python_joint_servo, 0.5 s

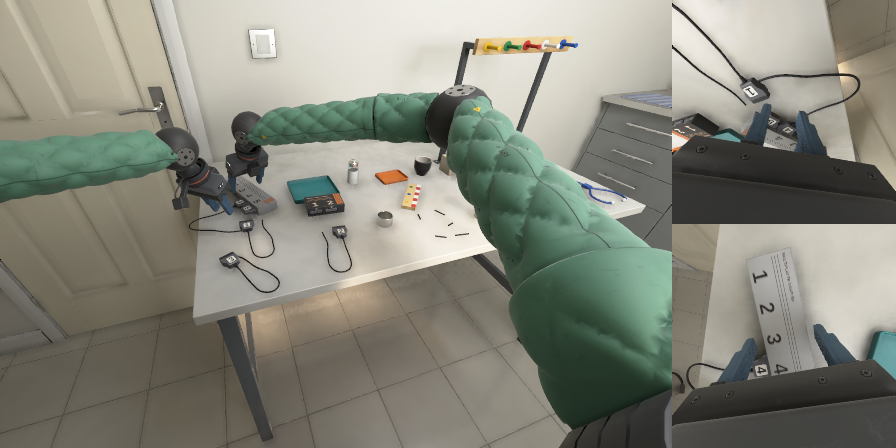R joints 99 29 -106 78 -93 59 33, 1011 -116 49, 38 13 -92, 32 -95 0, 80. L joints 99 27 -102 94 89 -60 22, 871 -31 64, 26 -28 -92, 72 69 -1, 36. Torso joints 520. Camera 145 -36 495, 74 -33 -59, -41 -91 0
right.servo_j([1.722, 0.510, -1.858, 1.360, -1.627, 1.028, 0.574])
right.gripper.move(0.080)
left.servo_j([1.724, 0.479, -1.787, 1.637, 1.549, -1.043, 0.381])
left.gripper.move(0.036)
torso.move(0.520)

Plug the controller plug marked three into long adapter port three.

right.servo_j([1.704, 0.455, -1.843, 1.253, -1.607, 1.028, 0.518])
left.servo_j([1.783, 0.487, -1.851, 1.817, 1.347, -1.087, 0.977])
left.gripper.move(0.048)
torso.move(0.518)
